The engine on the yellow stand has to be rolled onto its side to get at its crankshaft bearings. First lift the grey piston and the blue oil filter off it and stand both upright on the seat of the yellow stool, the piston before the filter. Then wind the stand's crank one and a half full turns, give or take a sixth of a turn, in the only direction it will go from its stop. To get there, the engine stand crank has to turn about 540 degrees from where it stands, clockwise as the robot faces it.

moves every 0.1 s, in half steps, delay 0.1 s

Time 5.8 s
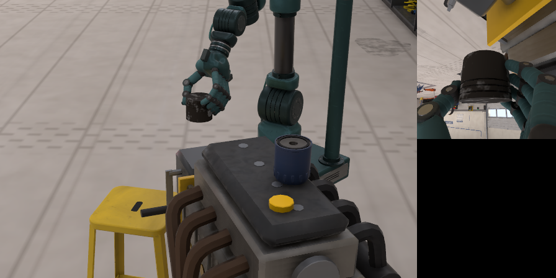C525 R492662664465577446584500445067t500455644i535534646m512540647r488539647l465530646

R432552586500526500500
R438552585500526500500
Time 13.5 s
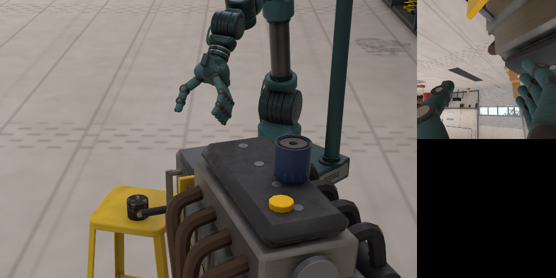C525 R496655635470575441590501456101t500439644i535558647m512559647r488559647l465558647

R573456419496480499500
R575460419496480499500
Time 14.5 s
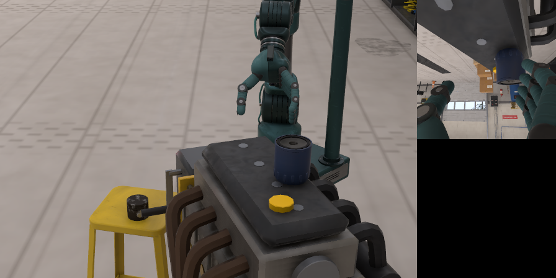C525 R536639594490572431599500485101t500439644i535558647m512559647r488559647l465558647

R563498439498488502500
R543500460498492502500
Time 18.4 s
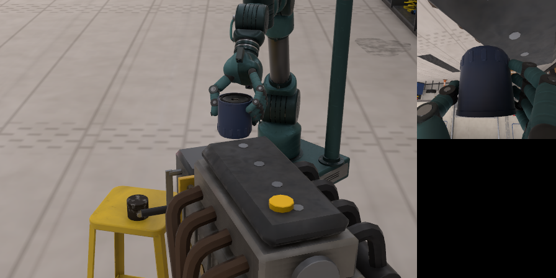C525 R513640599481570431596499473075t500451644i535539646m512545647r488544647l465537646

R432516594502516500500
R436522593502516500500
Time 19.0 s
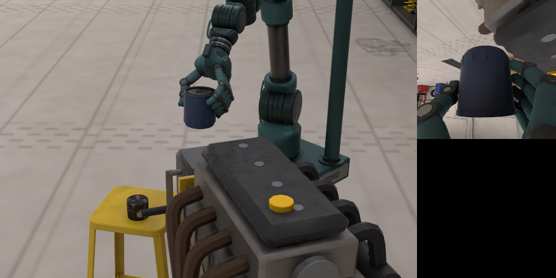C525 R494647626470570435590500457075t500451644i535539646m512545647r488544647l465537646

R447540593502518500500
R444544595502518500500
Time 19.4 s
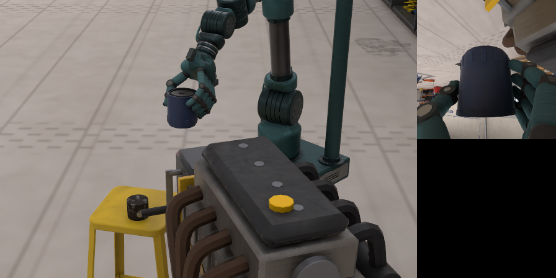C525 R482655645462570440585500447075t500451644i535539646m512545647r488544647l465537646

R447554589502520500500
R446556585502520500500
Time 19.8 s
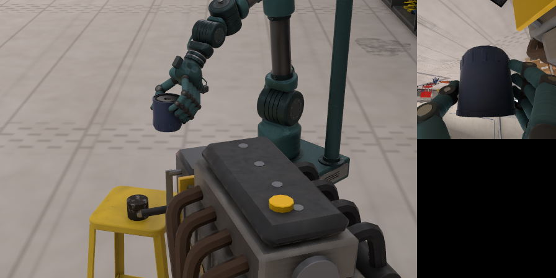C525 R471666663454570445577500436075t500451644i535539646m512545647r488544647l465537646

R447564581500520500500
R451566580502520498500
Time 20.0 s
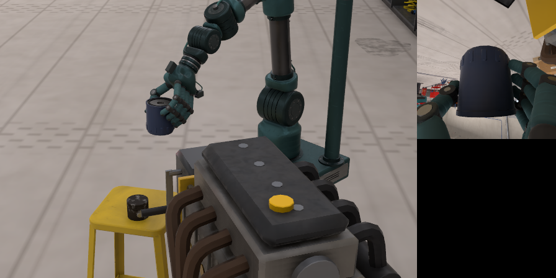C525 R466672671451570449572500431075t500451644i535539646m512545647r488544647l465537646

R456570579502520498500
R459572582502520500500
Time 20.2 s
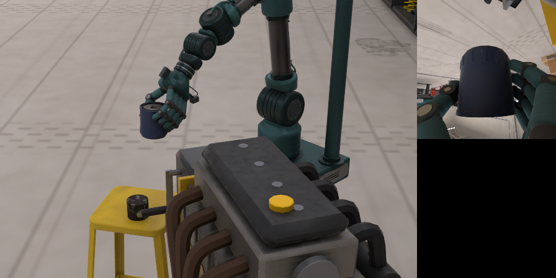C525 R460679679448570452567500426075t500451644i535539646m512545647r488544647l465537646

R463574580500520500500
R467576581500520500500
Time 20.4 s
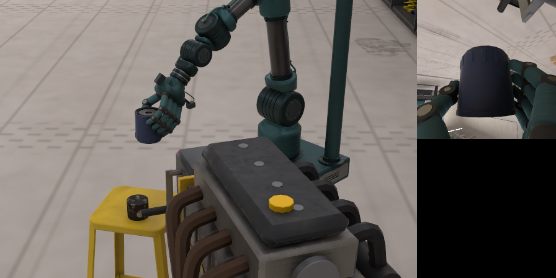C525 R456686687445571456562500422075t500451644i535539646m512545647r488544647l465537646

R470578580500518500500
R472580580502518500500
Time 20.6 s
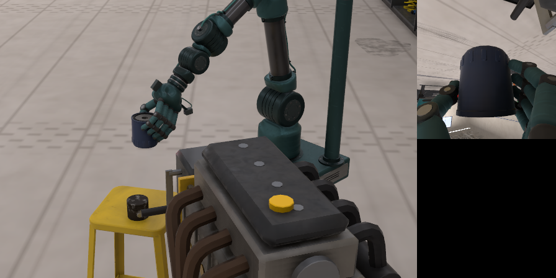C525 R452694695442571460557500418075t500451644i535539646m512545647r488544647l465537646

R470580580502518498500
R468578577500520498500
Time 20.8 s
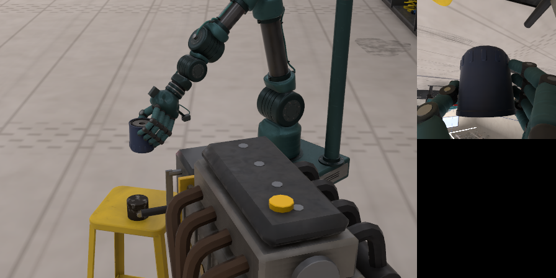C525 R449702703439571463552500414075t500451644i535539646m512545647r488544647l465537646

R464580578500520500500
R462578578500520500500
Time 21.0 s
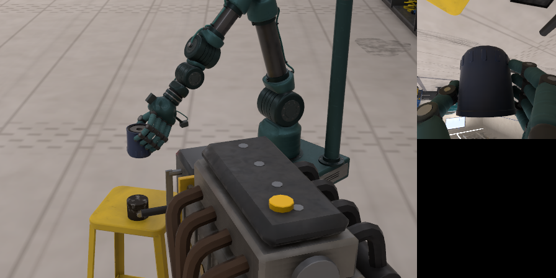C525 R446710711438571467546500411075t500451644i535539646m512545647r488544647l465537646

R460576578502520500500
R462574578502520500500
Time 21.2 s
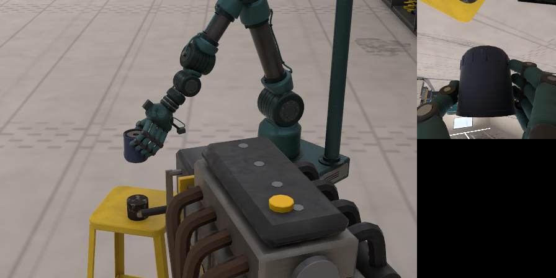C525 R442718719436571472540500408075t500451644i535539646m512545647r488544647l465537646

R462576578500520500500
R463576582500520500500
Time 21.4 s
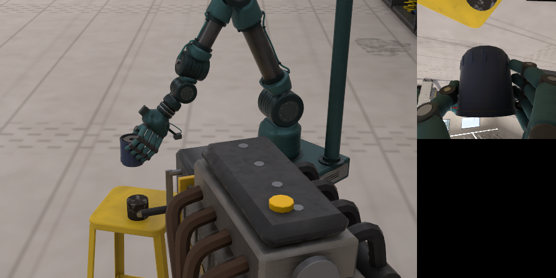C525 R438725726434571476534500406075t500451644i535539646m512545647r488544647l465537646

R467576581500518500500
R472578580502518500500
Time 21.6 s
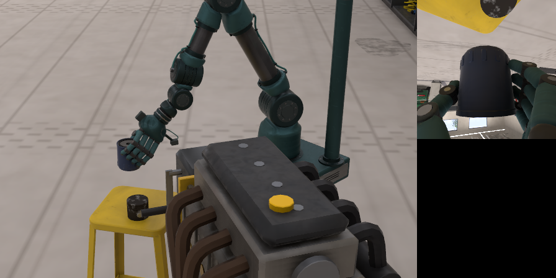C525 R434733735432571481527500404075t500451644i535539646m512545647r488544647l465537646

R476582581500518500500
R481582574500516502500
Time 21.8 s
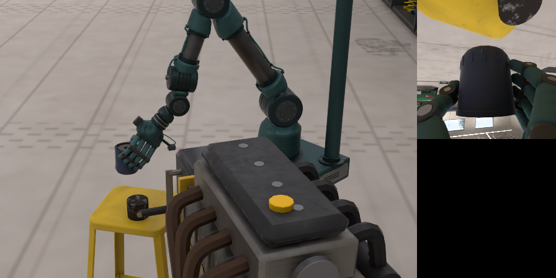C525 R431741743431571485521500402075t500451644i535539646m512545647r488544647l465537646

R486586569500516500500
R492578549502512500500
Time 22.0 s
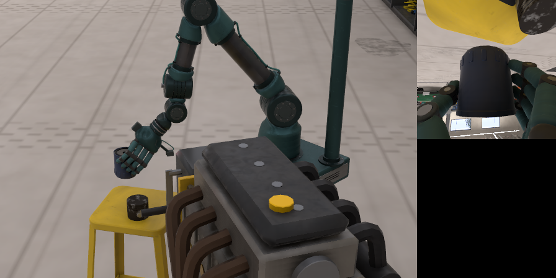C525 R429749750430571489516500401075t500451644i535539646m512545647r488544647l465537646

R496562532
R499536514500504500500
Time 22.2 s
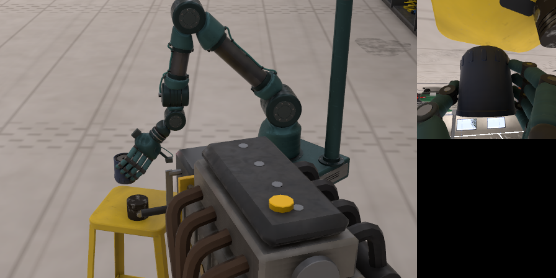C525 R428758756430571492511500401075t500451644i535539646m512545647r488544647l465537646

R501514504500502500500
hold
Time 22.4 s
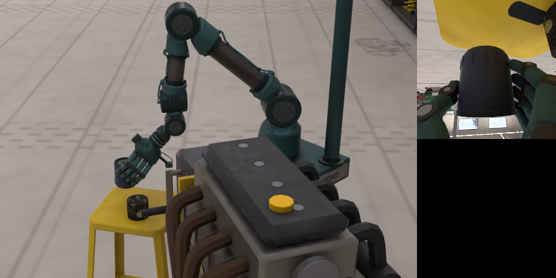C525 R427763758430571493510500400075t500451644i535539646m512545647r488544647l465537646

R502498500
hold
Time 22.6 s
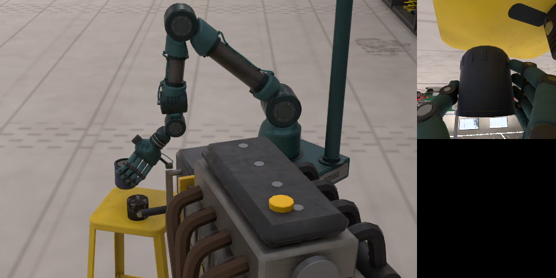C525 R427763758430571493510500400075t500451644i535539646m512545647r488544647l465537646

R500506500
R502522500
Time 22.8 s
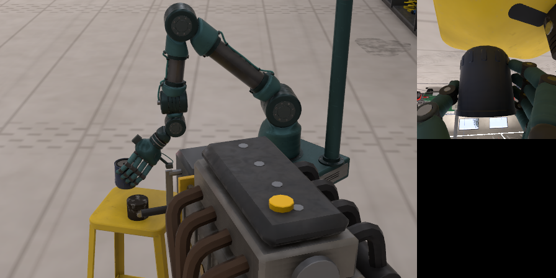C525 R427763758430571493510500400075t500451644i535539646m512545647r488544647l465537646

R502540500
R502552500
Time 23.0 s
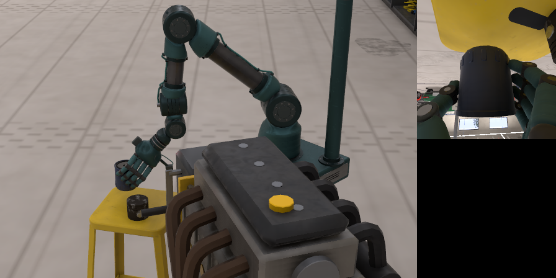C525 R428766758430571493510500400075t500451644i535539646m512545647r488544647l465537646

R502550500
R502540500
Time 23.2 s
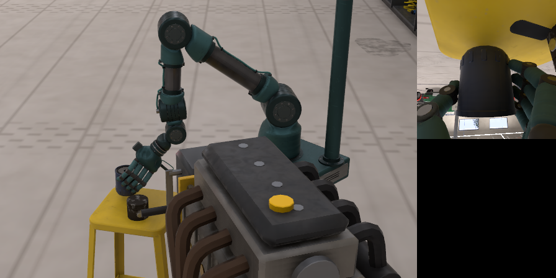C525 R428771758430571493510500400075t500451644i535539646m512545647r488544647l465537646

R500524500t500512500i500496500m500493500r500493500l500497500
Rt500499500i500499500m500500501r500500501l500499500
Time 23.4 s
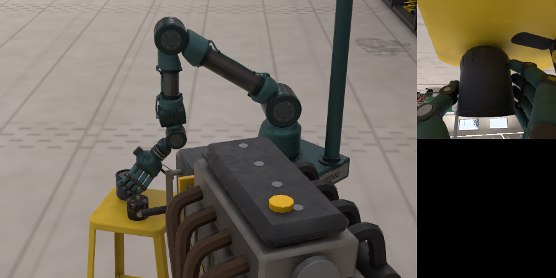C525 R428775758430571493510500400075t500451644i535539646m512545647r488544647l465537646

R500502500i500501500m500501500r500501500l500501500
Rm500501500
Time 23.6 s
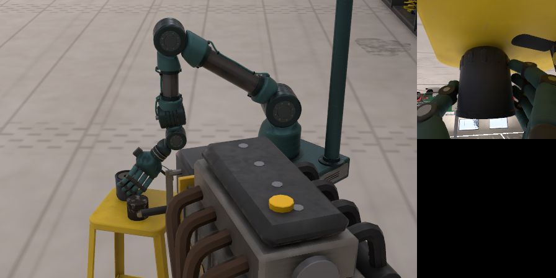C525 R428775758430571493510500400078t500449644i535539646m512545647r488545647l465537646

R500500500t500501500i500501500m500501500r500501500l500501500
Rt500499500i500502500m500501500r500501500l500502500
Rt500496500i500506500m500505500r500505500l500506500
Rt500491500i500512500m500508500r500508500l500514500
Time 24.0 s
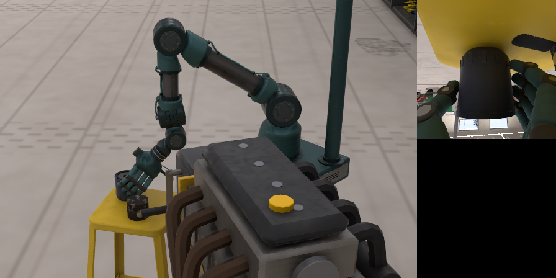C525 R428775758430571493510500400079t500449644i535541646m512546647r488546647l465539646

Rt500490500i500514500m500510500r500510500l500516500
Rt500494500m500506500
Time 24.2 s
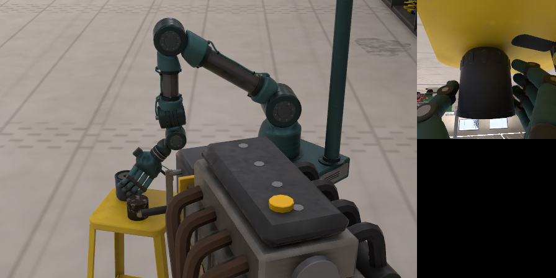C525 R428775758430571493510500400086t500446644i535546647m512550647r488549647l465544647

Rt500498500m500503499
hold
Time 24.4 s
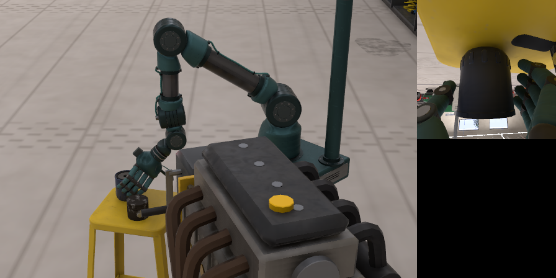C525 R428775758430571493510500400096t500441644i535554647m512556647r488555647l465554647

R502496500
R504480501
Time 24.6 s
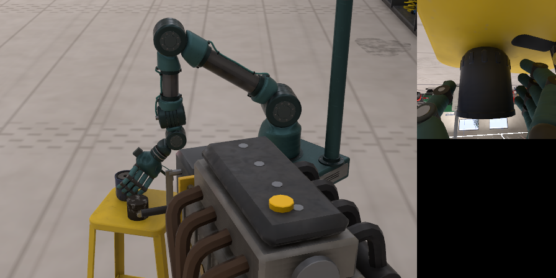C525 R428775758430571493510500400096t500442645i535556647m512556647r488556647l465556647

R506456499t500503500i500498500m500498500r500499500l500498500
R511426498496502499500t500507500i500494500m500495500r500496500l500494500
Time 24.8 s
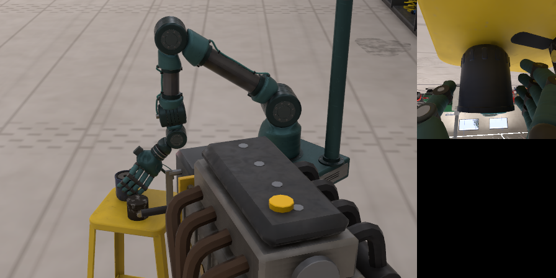C525 R428773758430571493510500400096t500442645i535556646m512556646r488556647l465556647

R516406491491508494500t500510500i500491500m500491500r500493500l500491500
R520400473476520485500t500510500i500489500m500489500r500490500l500489500
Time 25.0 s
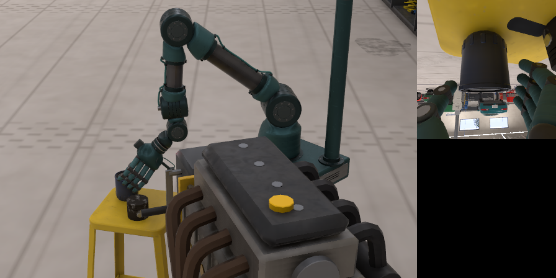C525 R429765758430571493509499400090t500445644i535552646m512553646r488554647l465553646

R520406451462534476500t500508500i500489500m500489500r500489500l500489500
R519422438455544469500t500506500i500489500m500489500r500489500l500489500
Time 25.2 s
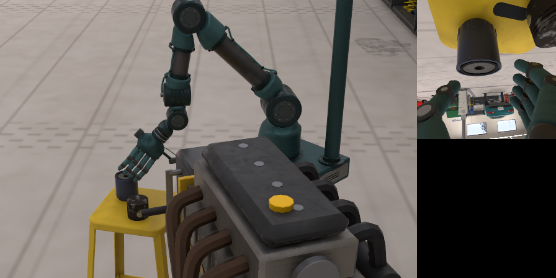C525 R432755755434574492500489401079t500450645i535546646m512546646r488548647l465546646

R515438436456548467500t500506500i500488500m500488500r500489500l500489500
R515448434456550465500t500507500i500488500m500488500r500489500l500488500
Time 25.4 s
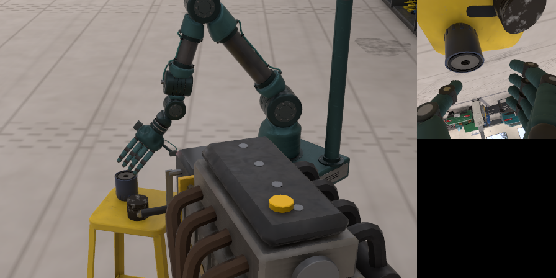C525 R434748748441580490483475405070t500453645i535539646m512540646r488542647l465540646

R516454432458554465500t500508500i500494500m500490500r500488500l500490500
R515456427462556464500t500509500i500495500m500495500r500495500l500495500
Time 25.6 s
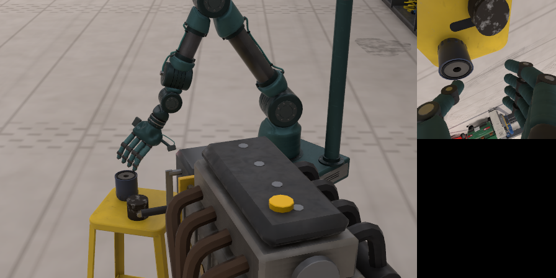C525 R435743742449585487463465414060t500456645i535532647m512533647r488535647l465533647

R513460423466560465500t500510500i500496500m500496500r500495500l500497500
R512464421468562465500i500499500m500499500r500499500l500499500
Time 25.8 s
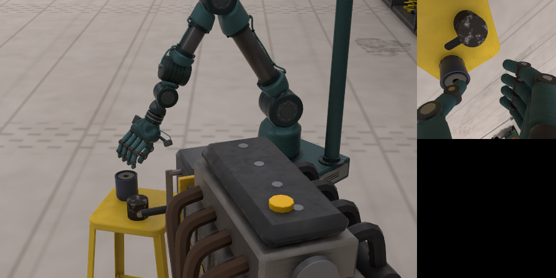C525 R437738734457589486442461428052t500460645i535531647m512530647r488531647l465530647

R512468419470566465500t500507499i500497500m500496500r500494499l500495500
R511472416474568466500t500501500i500499500m500499500r500498500l500499500
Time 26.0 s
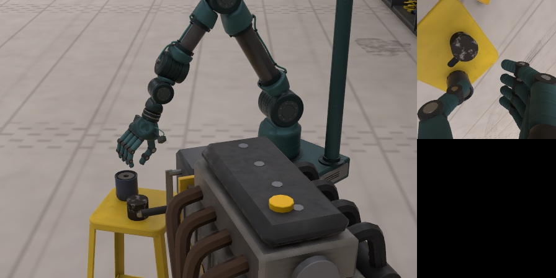C525 R439735726464592485424462447047t500464645i535529647m512529647r488530647l465529647

R510474412478572465500t500503500r500499500
R510478412482572466500t500505499i500498500m500499500r500499500l500499500
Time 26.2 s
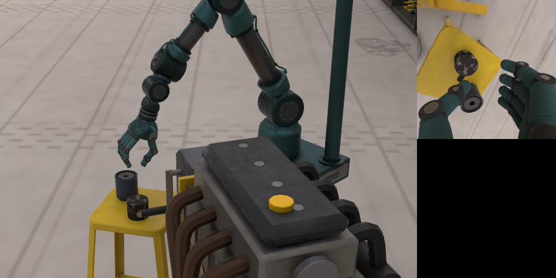C525 R440732718472595485410469470044t500466644i535528647m512527647r488527647l465527647

R510480412486576469500t500515497i500495499m500495499r500495499l500495499
R512484413490576469500t500502500i500501500m500501500r500501500l500501500
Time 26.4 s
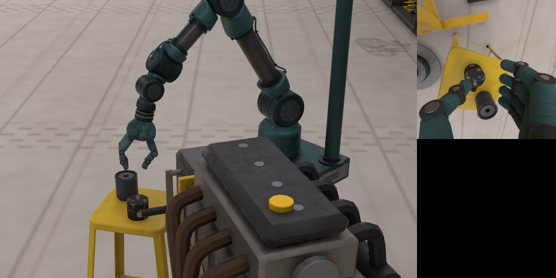C525 R441730709480597486402479495041t500468644i535527647m512527646r488527647l465527647

R514488411494578470500t500500501i500501500r500502500l500502500
R516494411497580473500
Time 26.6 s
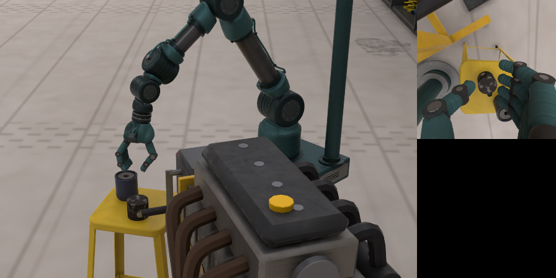C525 R442728700487598488403489522035t500473644i535526646m512526646r488526647l465526646

R517496407501580474500i500501500r500501500
R519504404505580475500t500499500
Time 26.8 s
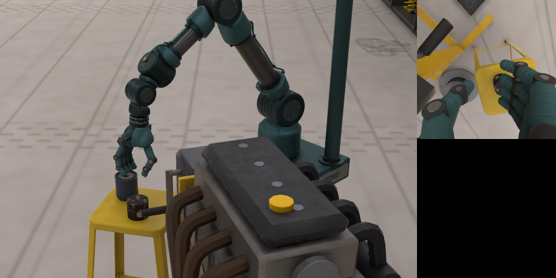C525 R444728692493599491412498548039t500471644i535527646m512528646r488528647l465528646

R522512400509578477500
R528524402514578480500
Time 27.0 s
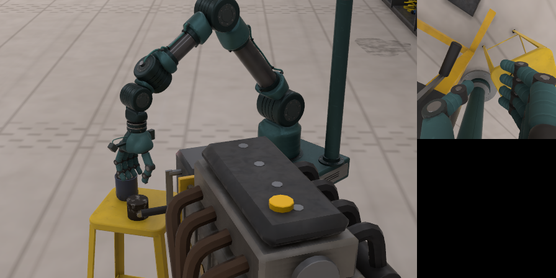C525 R447728682500600495428504570040t500470645i535528646m512528646r488528647l465528646

R531538406516574483500
R530568431513556488500
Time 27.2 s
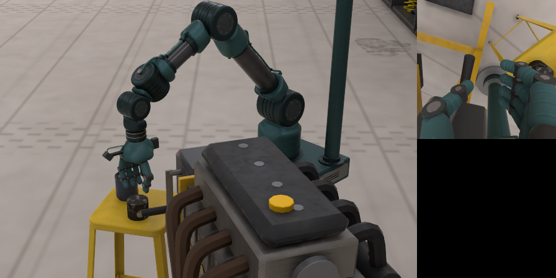C525 R450731672505600500449503586040t500470644i535528646m512528646r488528647l465528646

R525592458509534494500t500502500i500499500m500499500r500498500l500499500
R514608482505516497500t500505500i500496500m500495500r500495500l500495500
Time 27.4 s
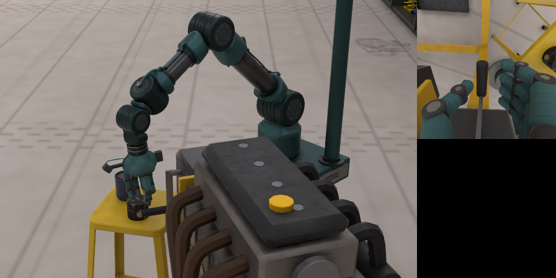C525 R453738666509600503465501594040t500470644i535528646m512528646r488528647l465528646

R506608491
R501592496t500505500i500496500m500495500r500495500l500496500
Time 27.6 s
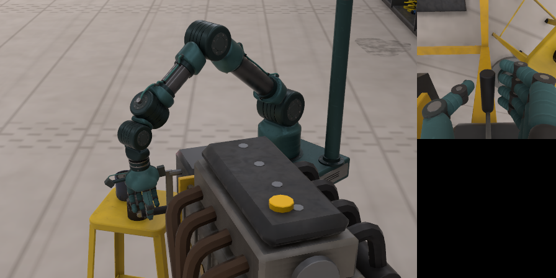C525 R454749664510599504469499595035t500472644i535526646m512526646r488525647l465525646

R500568498t500505500i500496500m500495500r500495500l500496500
R500536500t500505500i500496500m500495500r500495500l500496500
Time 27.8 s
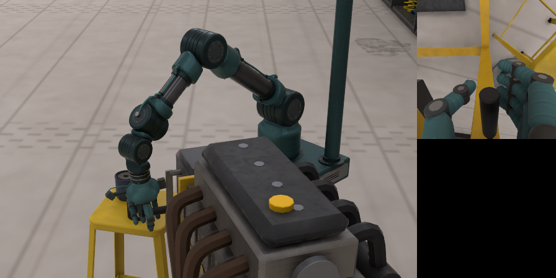C525 R454758664510599504469499595030t500475644i535524646m512523646r488522647l465523646

R500514500t500505500i500496500m500495500r500495500l500496500
R500500500t500505500i500496500m500495500r500495500l500496500
